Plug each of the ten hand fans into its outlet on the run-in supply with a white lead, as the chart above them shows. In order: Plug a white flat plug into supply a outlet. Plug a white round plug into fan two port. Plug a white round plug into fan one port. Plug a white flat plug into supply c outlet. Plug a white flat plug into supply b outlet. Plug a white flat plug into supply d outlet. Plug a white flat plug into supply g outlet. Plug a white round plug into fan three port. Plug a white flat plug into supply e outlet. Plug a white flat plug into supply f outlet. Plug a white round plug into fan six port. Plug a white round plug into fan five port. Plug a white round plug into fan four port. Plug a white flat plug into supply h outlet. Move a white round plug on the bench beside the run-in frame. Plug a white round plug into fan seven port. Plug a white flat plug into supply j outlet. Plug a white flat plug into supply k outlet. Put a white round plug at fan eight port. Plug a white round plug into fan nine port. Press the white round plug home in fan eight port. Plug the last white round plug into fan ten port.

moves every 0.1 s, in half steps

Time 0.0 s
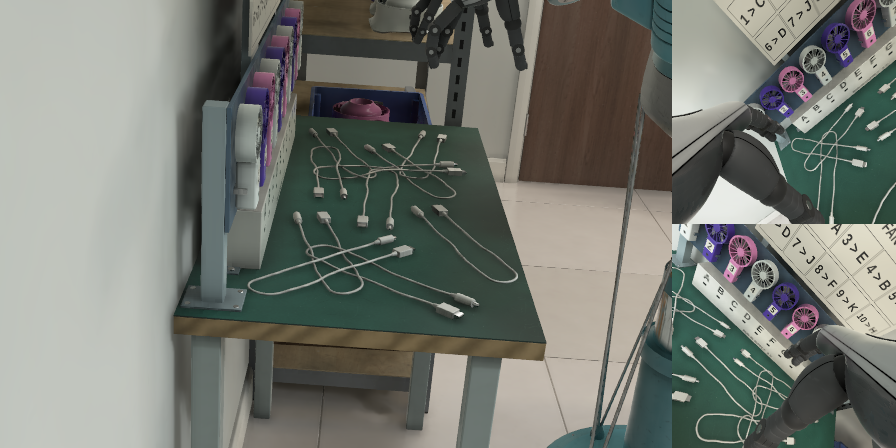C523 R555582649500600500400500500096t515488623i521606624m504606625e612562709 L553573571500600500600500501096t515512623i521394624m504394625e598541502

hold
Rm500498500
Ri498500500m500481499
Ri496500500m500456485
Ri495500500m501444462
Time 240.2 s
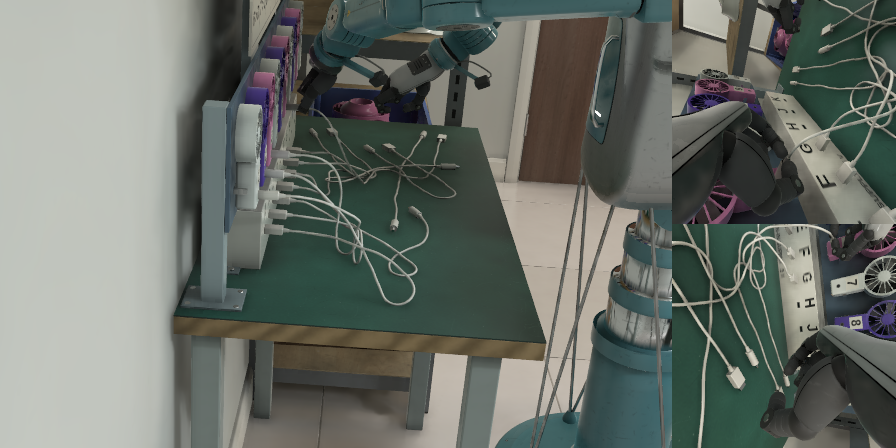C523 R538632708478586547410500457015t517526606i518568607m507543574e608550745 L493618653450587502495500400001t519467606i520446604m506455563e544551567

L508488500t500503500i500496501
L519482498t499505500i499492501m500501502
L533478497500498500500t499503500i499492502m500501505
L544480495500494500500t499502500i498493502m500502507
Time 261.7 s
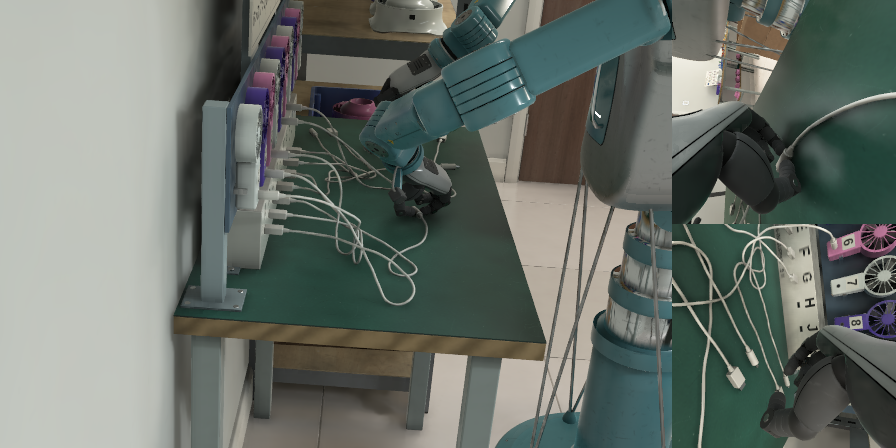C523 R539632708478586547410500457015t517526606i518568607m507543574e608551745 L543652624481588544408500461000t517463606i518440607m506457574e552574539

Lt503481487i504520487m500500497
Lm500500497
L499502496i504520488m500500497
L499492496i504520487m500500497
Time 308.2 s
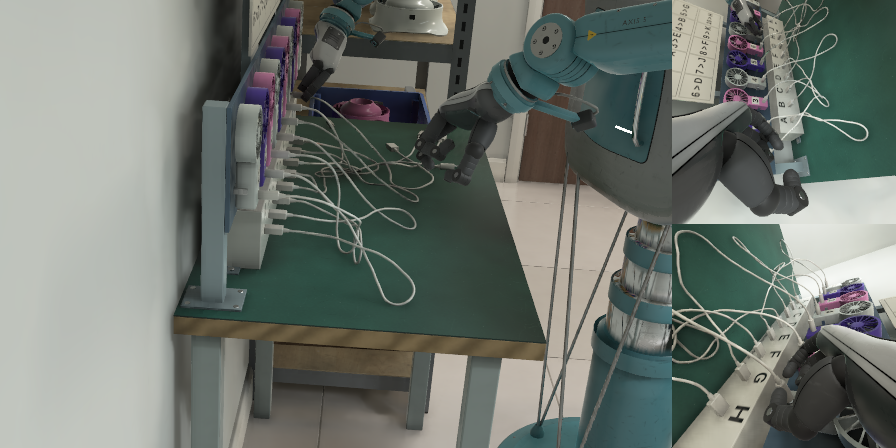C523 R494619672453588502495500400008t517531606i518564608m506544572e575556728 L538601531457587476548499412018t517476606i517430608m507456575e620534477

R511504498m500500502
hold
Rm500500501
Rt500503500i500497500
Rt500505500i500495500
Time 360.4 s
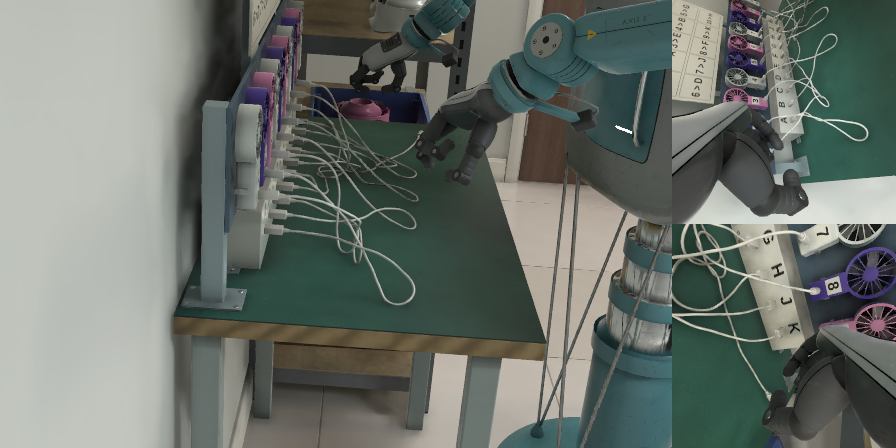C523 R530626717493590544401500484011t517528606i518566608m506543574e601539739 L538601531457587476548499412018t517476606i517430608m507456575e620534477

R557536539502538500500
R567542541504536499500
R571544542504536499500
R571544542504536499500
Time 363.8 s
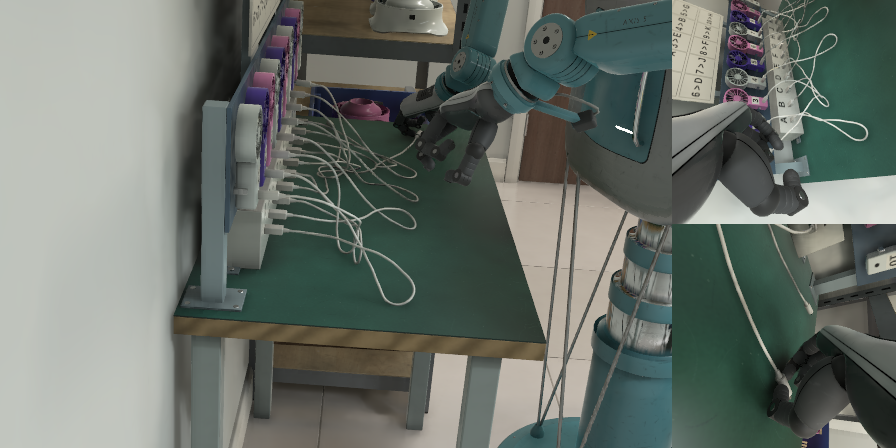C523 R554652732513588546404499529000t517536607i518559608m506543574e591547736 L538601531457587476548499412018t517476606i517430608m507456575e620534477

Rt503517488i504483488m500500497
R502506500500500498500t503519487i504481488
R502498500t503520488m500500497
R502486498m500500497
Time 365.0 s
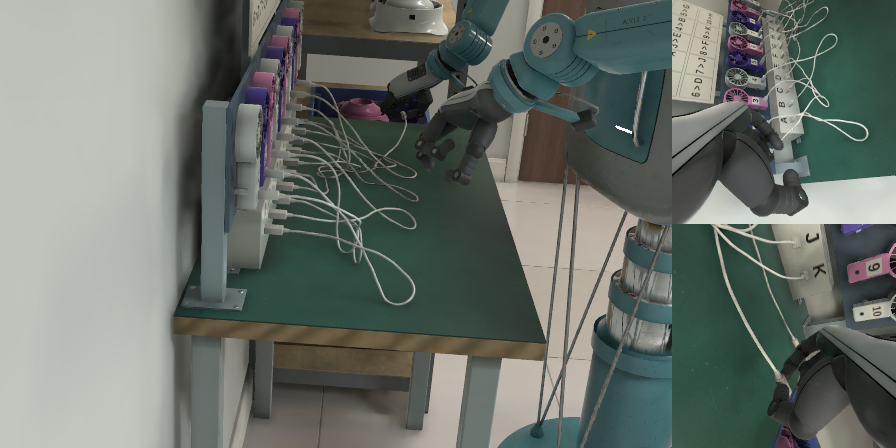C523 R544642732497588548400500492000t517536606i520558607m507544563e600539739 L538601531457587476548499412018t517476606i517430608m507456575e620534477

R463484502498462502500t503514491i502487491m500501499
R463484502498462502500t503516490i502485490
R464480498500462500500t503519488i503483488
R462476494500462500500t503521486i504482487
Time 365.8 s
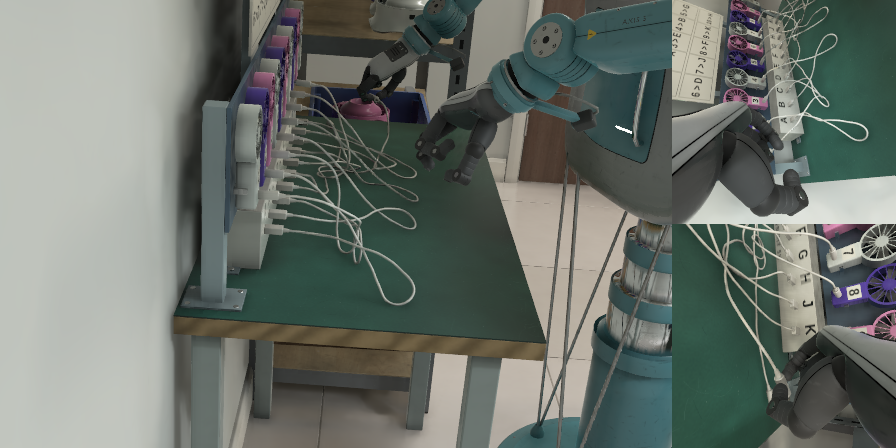C523 R527632729472588538420501440000t518536607i518558608m507545563e604534739 L538601531457587476548499412018t517476606i517430608m507456575e620534477

R460472487498462500500
R459472489500460502500
R460474487500462502500
R463476484500462500500
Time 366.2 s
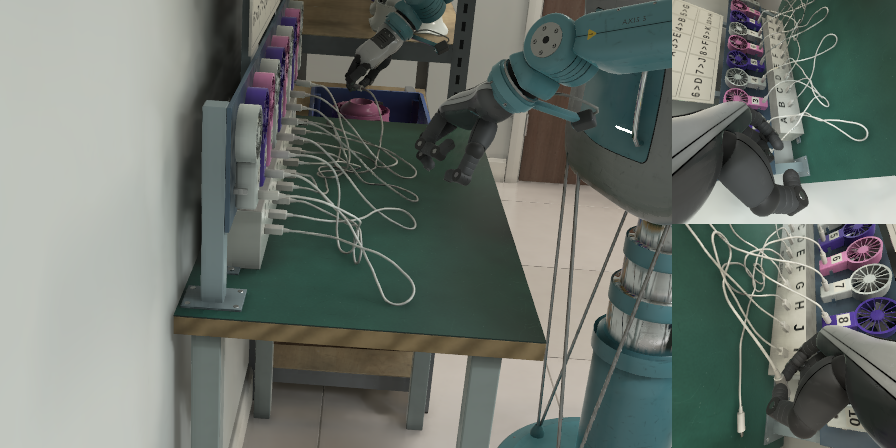C523 R518626726462588528440500420000t518536607i518558608m507545563e602535739 L538601531457587476548499412018t517476606i517430608m507456575e620534477

R464480480500462500500
R462480477500462500500
R462482477500462500500
R464482478498462500500
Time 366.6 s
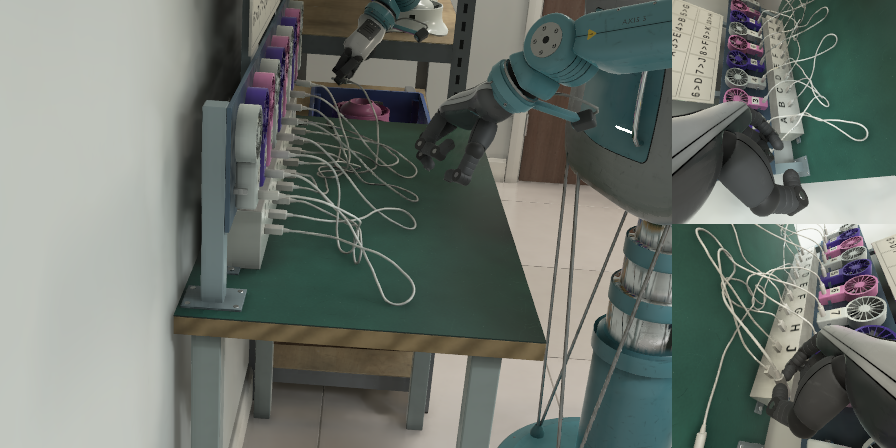C523 R510622720456588516466500406000t518536607i518558608m507545563e597538738 L538601531457587476548499412018t517476606i517430608m507456575e620534477

R462482475498462500500
R462482475500462500500
R462486479500468500500
R462488486500476500500
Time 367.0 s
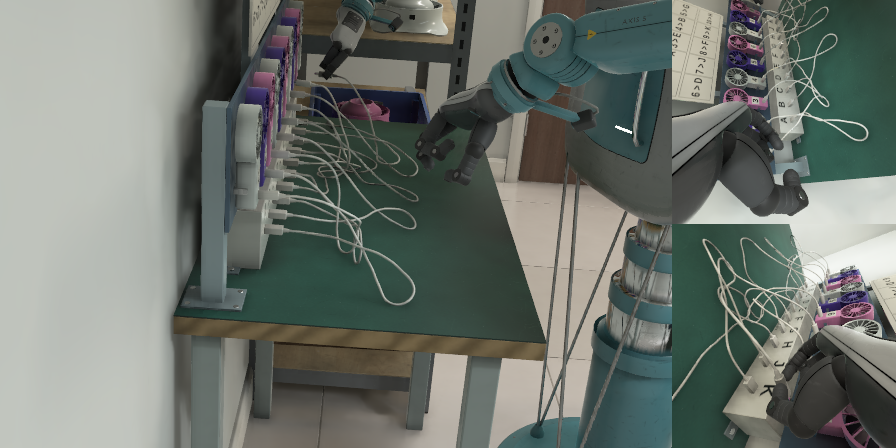C523 R502619715453588504491500400000t518536607i518558608m507545563e588544736 L538601531457587476548499412018t517476606i517430608m507456575e620534477

R467492493500484500500
R472496496t502519487i504482488
R480500500t501515490i503486491m500501498
Rt500511493i502490494
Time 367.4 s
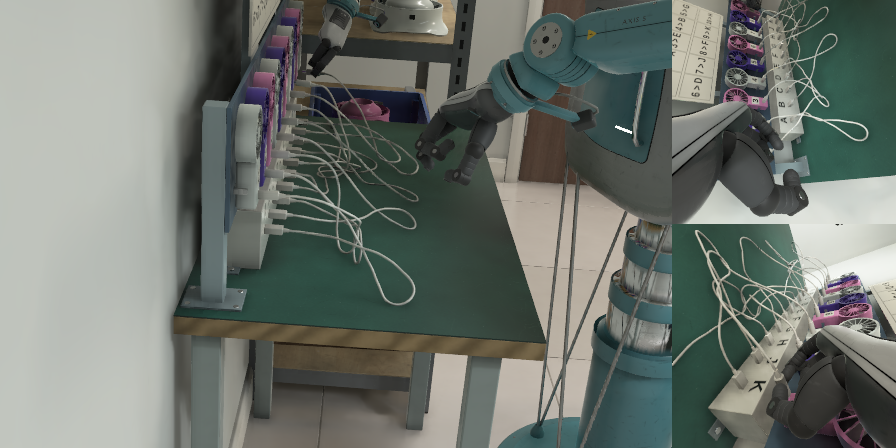C523 R497618715453588502496500400000t518536607i519558608m507545562e582547733 L538601531457587476548499412018t517476606i517430608m507456575e620534477

Rm500501499
Rm500500501
hold
R498500500
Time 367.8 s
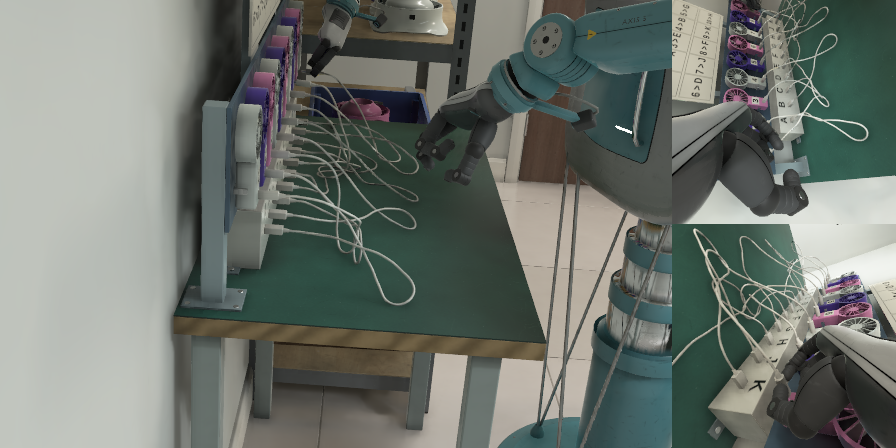C523 R497618715453588502495500400001t518536607i518558608m507545562e582547733 L538601531457587476548499412018t517476606i517430608m507456575e620534477

R494500499
R492498498
R492500500
R494500501
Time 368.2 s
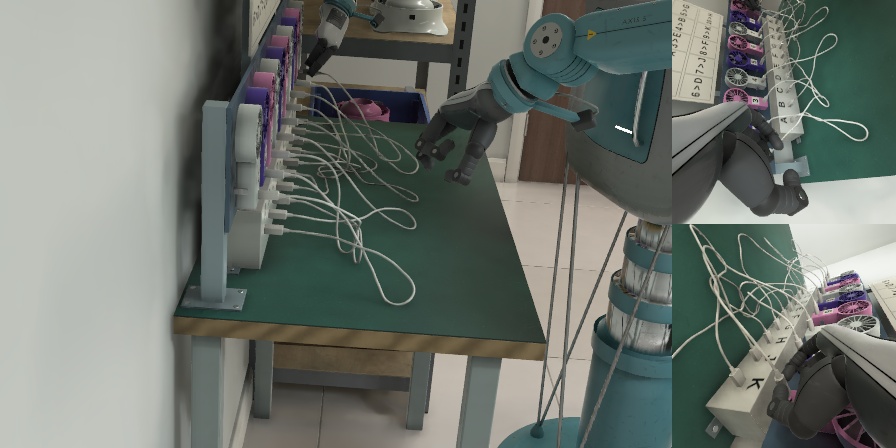C523 R495618714453588502495500400001t518536607i518558608m507545562e581548732 L538601531457587476548499412018t517476606i517430608m507456575e620534477

R496500499
R496500499
R496500501
R496500501
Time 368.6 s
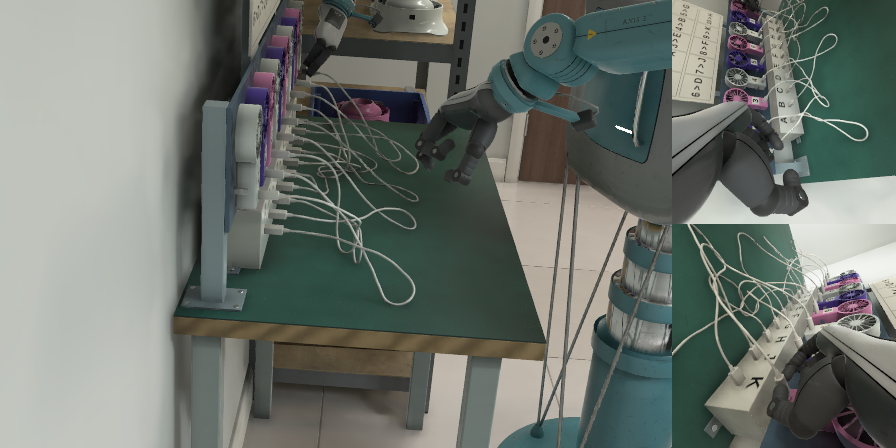C523 R495618714453588502496499400001t518536607i518558608m507545562e580548732 L538601531457587476548499412018t517476606i517430608m507456575e620534477

hold
Rt501513493i503488493
Rt501515491i503486491
Rt501517489i501484489
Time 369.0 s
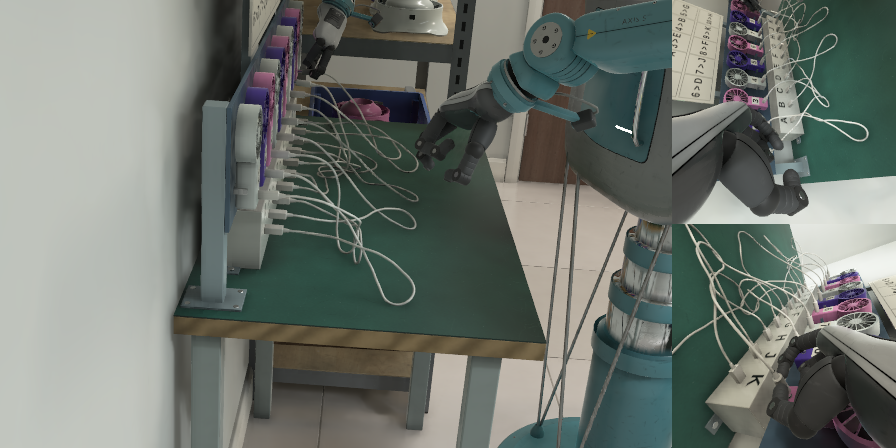C523 R495618715453588502495500400000t517536606i523556608m507545562e580548732 L538601531457587476548499412018t517476606i517430608m507456575e620534477

Rt502519488i498484489
Rt504521486i502481486
Rt504523485i503480485
hold
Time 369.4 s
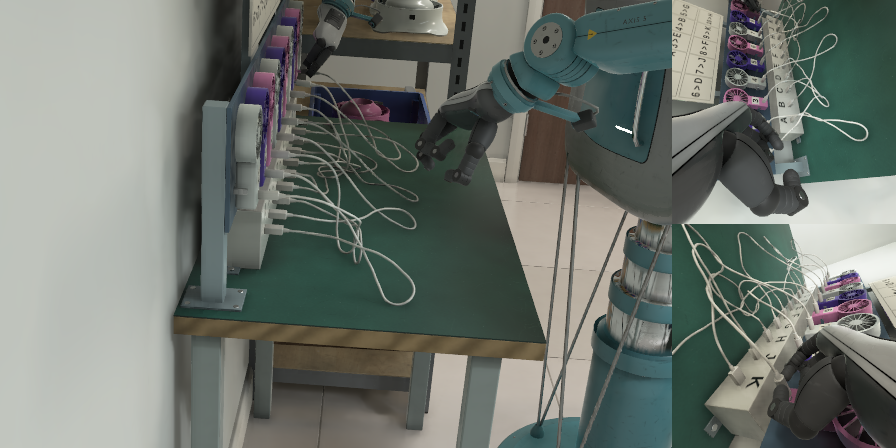C523 R495618714453588502496500400001t517536607i519557608m507545562e580548732 L538601531457587476548499412018t517476606i517430608m507456575e620534477

Rt504523484
R496498501
R494498501
R489498502
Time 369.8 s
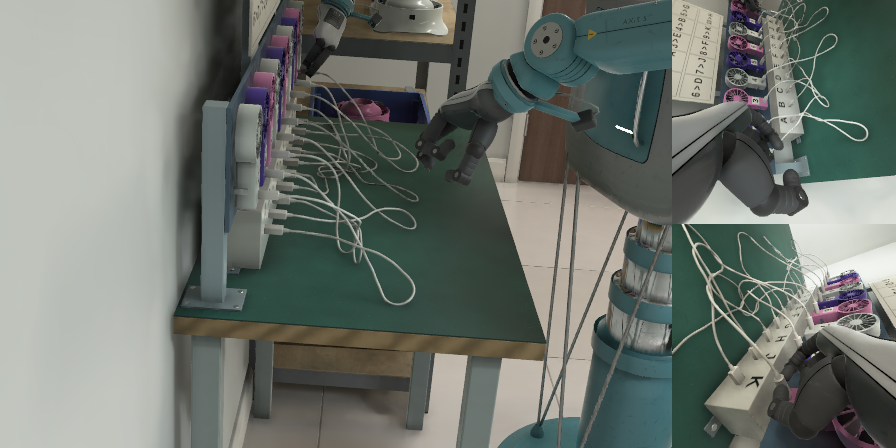C523 R494618715453588502496500400001t517536607i519557608m507545562e580548732 L538601531457587476548499412018t517476606i517430608m507456575e620534477

R487498501
R487498501
hold
hold
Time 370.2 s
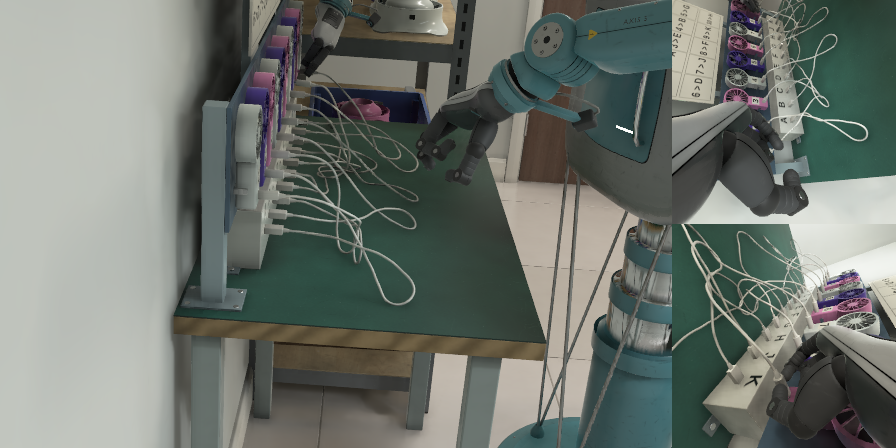C523 R494618714453588502496500400001t518536607i519557608m507545562e579549731 L538601531457587476548499412018t517476606i517430608m507456575e620534477

R496500501t502520487i503483488
R498502500t501509495i501492495
Rt500499500i500500501
Ri500501500
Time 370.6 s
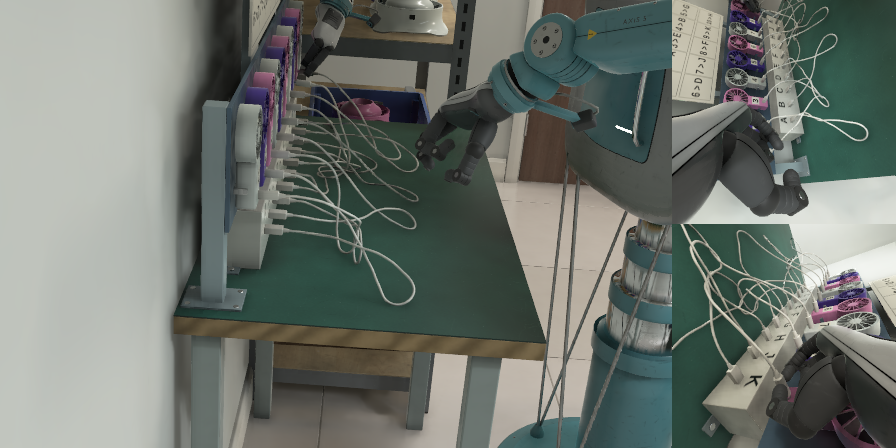C523 R494618714453588502496500400001t518535607i519557608m507545562e579548732 L538601531457587476548499412018t517476606i517430608m507456575e620534477

Rt500498500i500502500
Rt500497500i500503500
Rt500495501i500505500m500500501
Rt499495500i499505500m500499505
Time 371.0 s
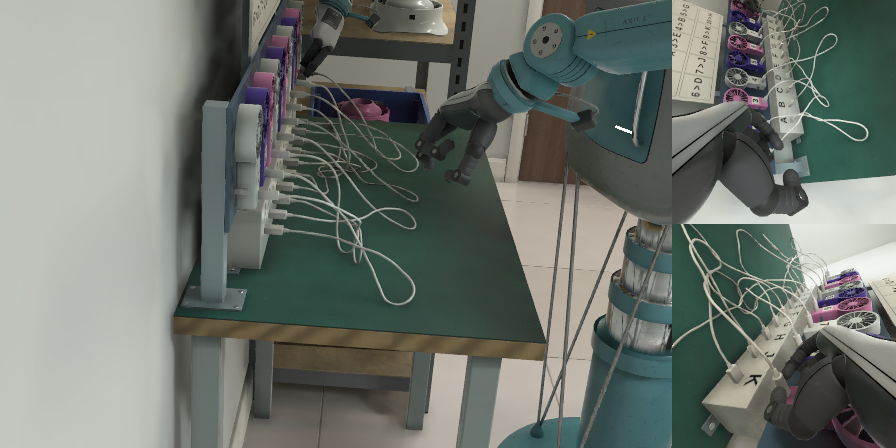C523 R493618714453588502495500400007t518531607i519561608m507545563e579549731 L538601531457587476548499412018t517476606i517430608m507456575e620534477

R502500500t499498500m500498507
Rm500498507
R508502500t500501499m500499507
R515504497
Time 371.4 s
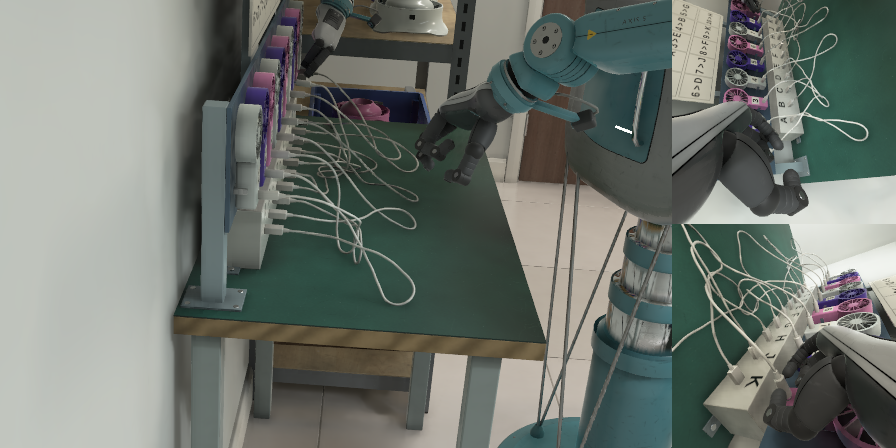C523 R494618714453588502495500400008t517530607i518564608m507543572e579548732 L538601531457587476548499412018t517476606i517430608m507456575e620534477

R519504496m499500504
R517504496
R511504496
hold
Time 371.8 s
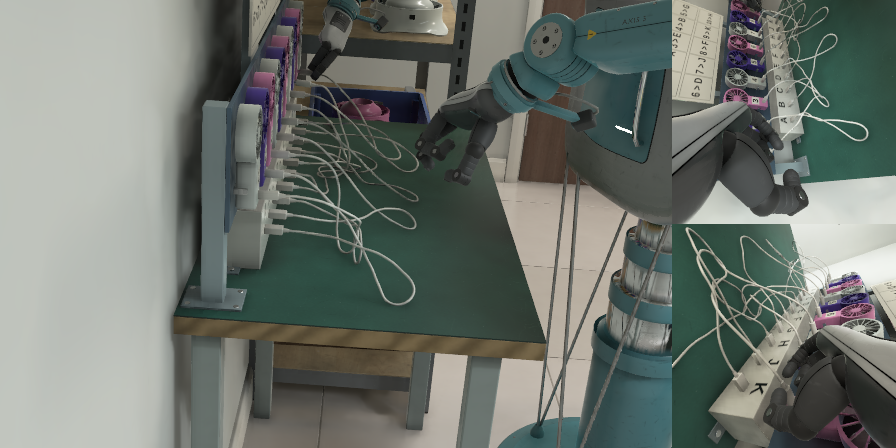C523 R497619713453588502495500400008t517530606i518564608m506543574e582547733 L538601531457587476548499412018t517476606i517430608m507456575e620534477

hold
Rt500502500i500497499
Rt500505500i500494499
hold
Ri501495500
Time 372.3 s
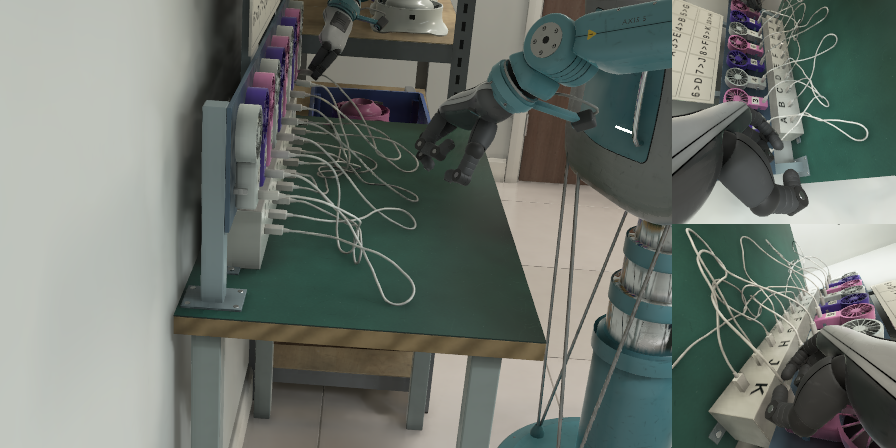C523 R497619713453588502495500400002t518534606i518559608m506543574e582547733 L538601531457587476548499412018t517476606i517430608m507456575e620534477

hold
Rt500498499i500499499
Rt501505496i501494496m500501498
Rt502512493i503487492m501500497
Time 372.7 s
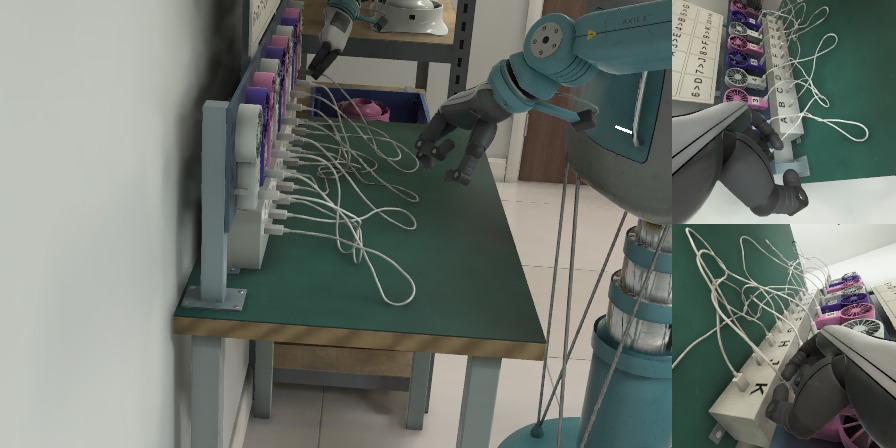C523 R497619713453588502495500400000t518536604i519555606m506543573e582547733 L538601531457587476548499412018t517476606i517430608m507456575e620534477

Rt502516491i503485491m501500497
Rt501512494i502489494m500500497
R500498500t500508497i501493497m500500497
R497498503t500504499i500496499m500500497
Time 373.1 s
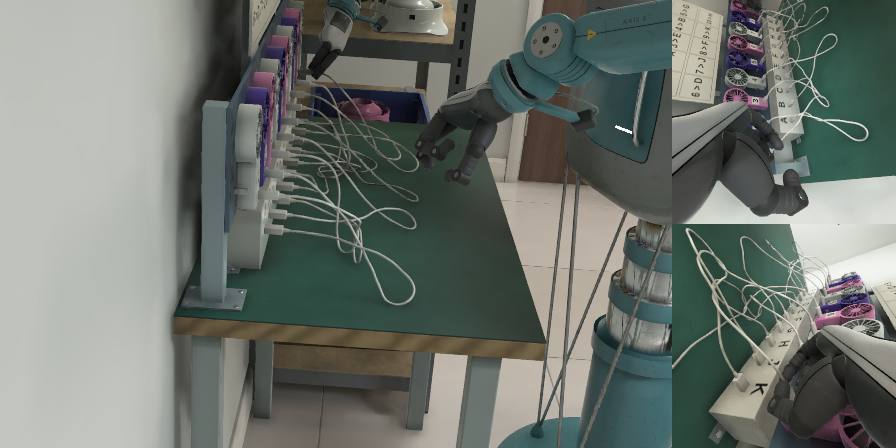C523 R497619714453588502495500400000t518538604i519553606m506543569e582547733 L538601531457587476548499412018t517476606i517430608m507456575e620534477

R495496505t500501501i500499501m500500497
R491496504m500500497
R487496503m500500497
R483496502t499501500m500501498
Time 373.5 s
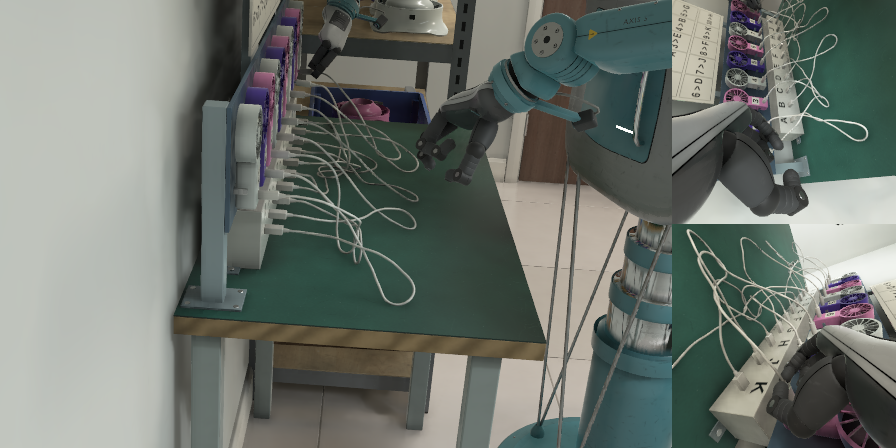C523 R497619714454589501496500400000t519537605i519554606m507543566e582547733 L538601531457587476548499412018t517476606i517430608m507456575e620534477

R479496504
R477498503t499501500m500501501
Rt499501500i500499501m500500502
Rt499501500i500500501m500500503
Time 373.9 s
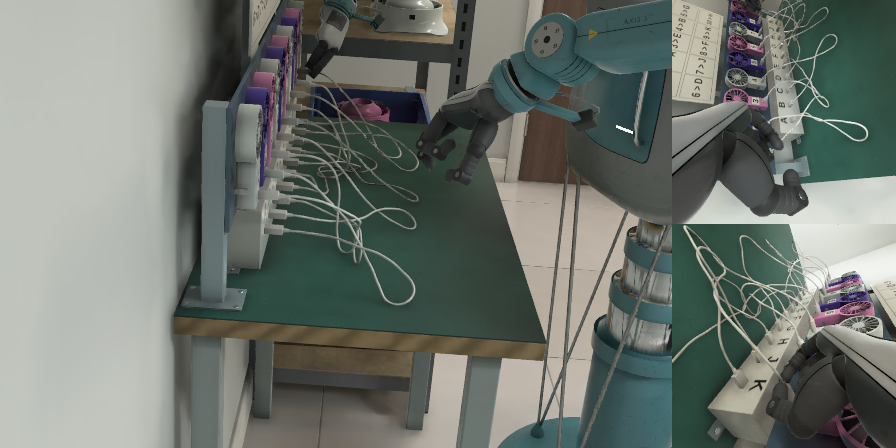C523 R496619714454589501496500400000t519536606i519553606m507544567e580548732 L538601531457587476548499412018t517476606i517430608m507456575e620534477

Rt499501500m500499503
Rm500500503
hold
Rt499500500m500500502
R487498501t499498500i499503501m500500502
R490498500t499495501i498508502m500500503
R496498501t499493501i498512502m500500504
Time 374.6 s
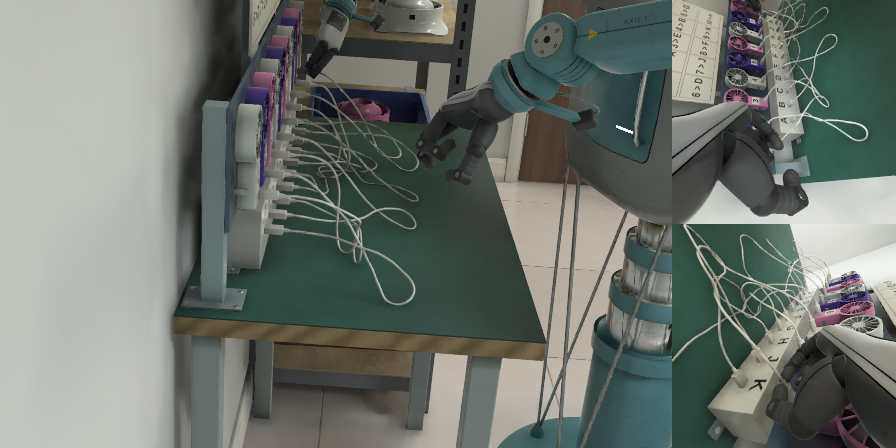C523 R496619714453589502496500400000t518535606i520554605m507544571e580548732 L538601531457587476548499412018t517476606i517430608m507456575e620534477

R500496500t499494501i498512503m500500502
R509490498t500496500i499509502m500500502
R517480498i500503500
R522470493502500502500
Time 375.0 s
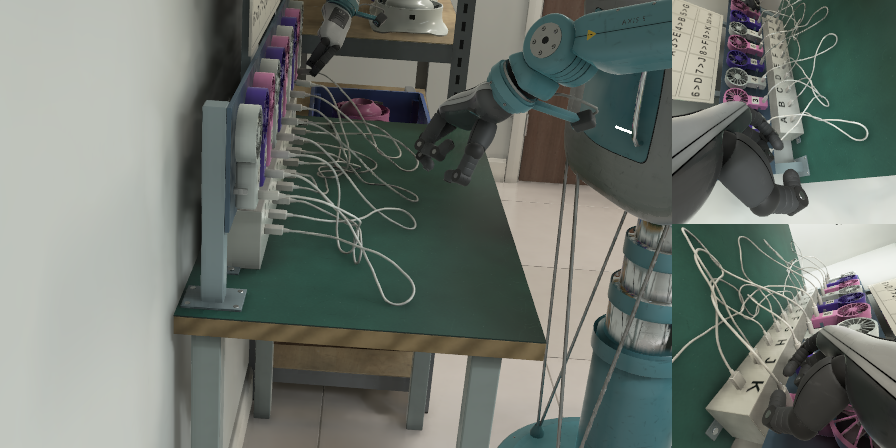C523 R497617714453588502495500400011t517529607i518566608m507544574e583546733 L538601531457587476548499412018t517476606i517430608m507456575e620534477

R520468482i500499500
R511476457
R500486434
R492494423
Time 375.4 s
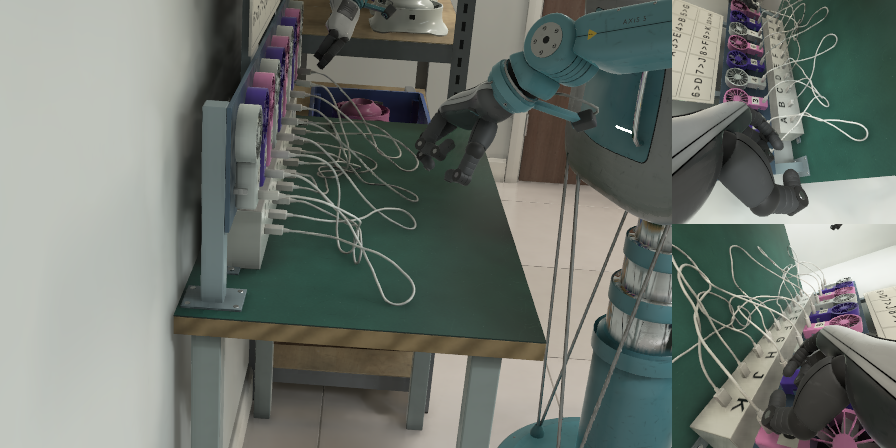C523 R500612706452588503495500400011t518528607i518566608m507544574e587543735 L538601531457587476548499412018t517476606i517430608m507456575e620534477

R488500426
R483510447
R479516473
R480518489500500502500
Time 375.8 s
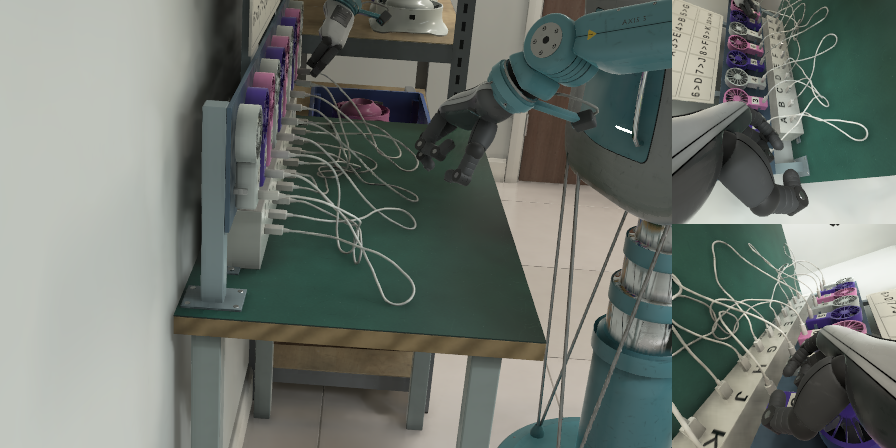C523 R496613694452588502495500400011t518528607i518565608m507544574e582546733 L538601531457587476548499412018t517476606i517430608m507456575e620534477

R486516497
R494510499
R498502500
hold
R500500500
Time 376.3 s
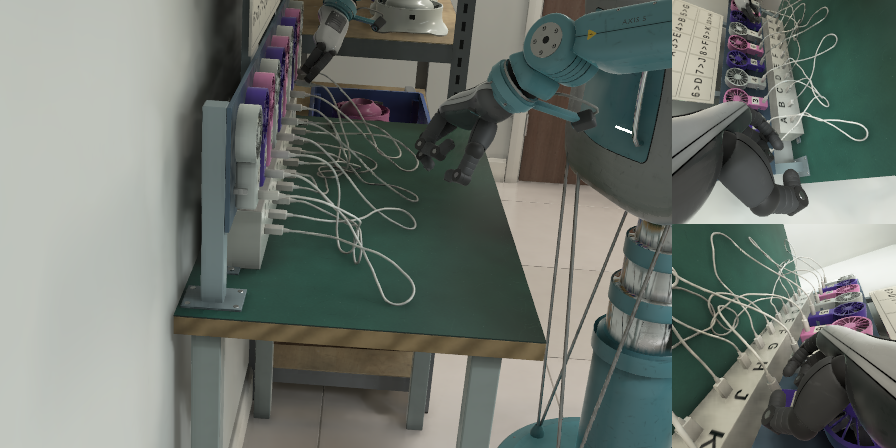C523 R495615694452587502495500400011t518528607i518565608m507544574e581547732 L538601531457587476548499412018t517476606i517430608m507456575e620534477

hold
R507506497
R513510495
R511516496
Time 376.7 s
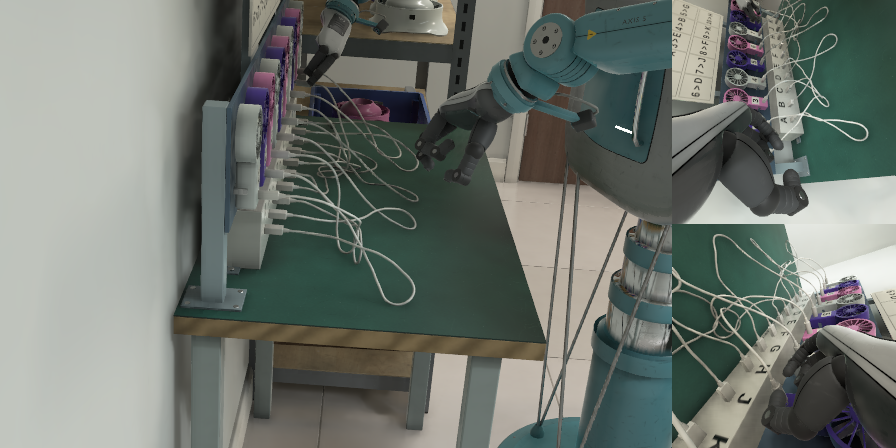C523 R496616693451587502495500400011t518528607i518565608m507544574e581547733 L538601531457587476548499412018t517476606i517430608m507456575e620534477

R506520499
R502514500
hold
hold
Rt500503500i500497500
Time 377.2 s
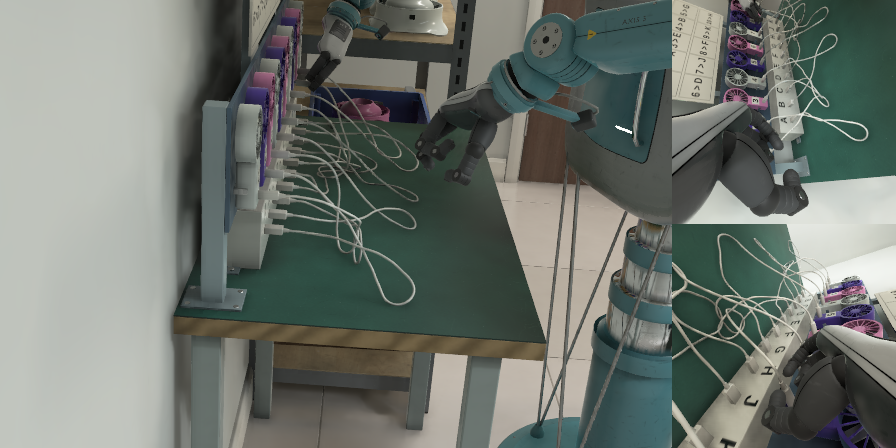C523 R497619693451587502495500400011t518528607i518565608m507544574e581548733 L538601531457587476548499412018t517476606i517430608m507456575e620534477

Rt500505500i501495500
Ri501495500
Ri501495500
Rt500502500i500495500
